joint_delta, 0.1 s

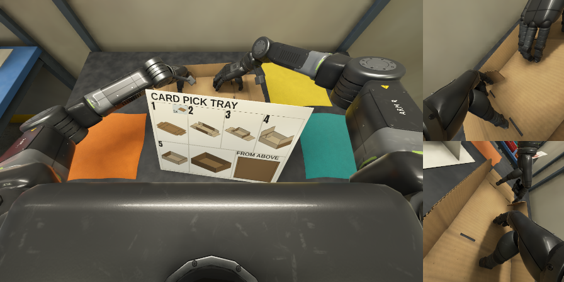R joints 76 25 -97 60 120 -48 -73, 559 -77 15, 11 1 -99, 1 100 1, 96, tips 16 -8 123, 21 100 126, 4 106 125, -12 107 122, -28 104 102. L joints 53 35 -67 94 31 -58 45, 555 124 32, 10 -2 -99, -96 26 -10, 66, tips 16 12 123, 16 -95 126, 6 -44 74, -10 -40 66, -22 -39 60. Torso joints 326. Base. Head 0 66. Camera 58 1 573, 39 0 -92, 0 -100 0

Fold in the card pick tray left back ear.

R498489481489484500512485t501500500i503491502m499499501r500499499l500500500 L501498500496501501498501t500500500i500499500m500500500r500500500l500500500 B500500500
